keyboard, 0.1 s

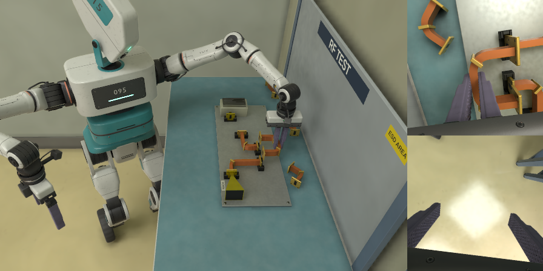R -483 903 628, -1 100 -2, 72 -1 -69, 124. L 318 934 983, 1 100 0, -100 1 -2, 12. Base. Camera 1019, 1 67 74, 100 -1 0

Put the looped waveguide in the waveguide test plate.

L> f5 x12
